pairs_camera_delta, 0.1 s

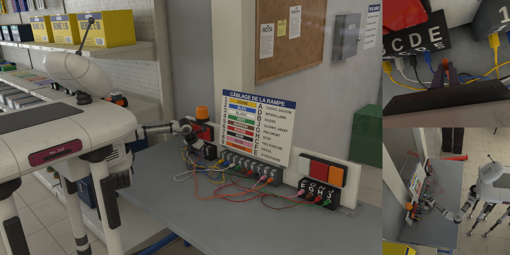R 53 153 1731, 38 72 59, 67 23 -71, 12. Base. Camera 800, -6 -94 -35

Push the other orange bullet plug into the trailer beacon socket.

position x=+7 y=-4 z=+8 grip=-12 | base forward=+0 left=+0 turn_left=+0.0
